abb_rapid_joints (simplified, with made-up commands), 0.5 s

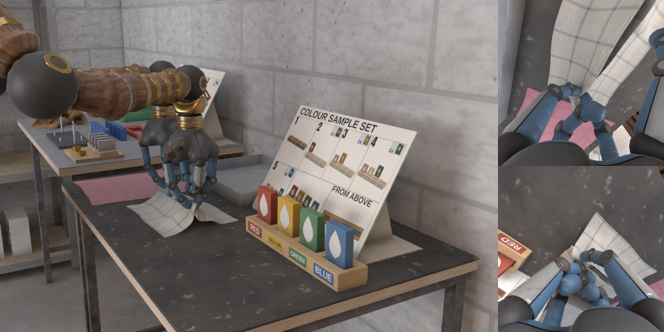R joints 52 48 -98 98 48 -89 -51, 613 -188 65, 0 0 -100, -17 99 0, 0, tips 0 22 143, 11 0 178, 0 -23 105, -9 0 177. L joints -81 45 92 94 -44 -91 72, 581 -2 63, -1 -1 -100, -9 -100 1, 94, tips 0 139 161, 12 -1 178, 0 26 113, -8 2 177. Torso joints 511. Base. Camera 374 -1431 487, 28 92 -26, 96 -30 -1
T_ROB_R: MoveAbsJ [52.1,48.4,-98.4,97.5,47.6,-88.8,-50.7], v10, fine, tool0;
T_ROB_R: g_MoveTo 0.0;
T_ROB_R: Set_thumb [0.0,22.3,143.5];
T_ROB_R: Set_index [11.3,0.1,178.4];
T_ROB_R: Set_middle [0.0,-22.9,104.7];
T_ROB_R: Set_ring [-8.8,0.5,177.3];
T_ROB_L: MoveAbsJ [-81.3,44.6,92.2,93.8,-44.1,-91.4,71.6], v10, fine, tool0;
T_ROB_L: g_MoveTo 93.9;
T_ROB_L: Set_thumb [0.0,139.1,160.6];
T_ROB_L: Set_index [11.6,-1.0,178.4];
T_ROB_L: Set_middle [0.0,25.6,113.2];
T_ROB_L: Set_ring [-7.7,1.6,176.7];
Set_torso [510.8];
Set_base [0.0,0.0,0.0];

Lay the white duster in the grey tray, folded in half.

T_ROB_R: MoveAbsJ [53.2,49.7,-97.2,102.0,47.3,-90.4,-49.1], v80, fine, tool0;
T_ROB_R: Set_thumb [0.0,30.3,132.7];
T_ROB_R: Set_index [3.5,-0.2,174.2];
T_ROB_R: Set_middle [0.0,-24.5,108.5];
T_ROB_R: Set_ring [-3.3,-0.4,174.0];
T_ROB_L: MoveAbsJ [-82.5,45.9,91.1,98.1,-45.7,-92.5,70.5], v80, fine, tool0;
T_ROB_L: g_MoveTo 94.1;
T_ROB_L: Set_thumb [0.0,138.5,161.2];
T_ROB_L: Set_index [3.9,0.2,173.9];
T_ROB_L: Set_middle [0.0,25.7,114.0];
T_ROB_L: Set_ring [-3.1,0.0,174.1];
Set_base [0.2,0.1,0.0];
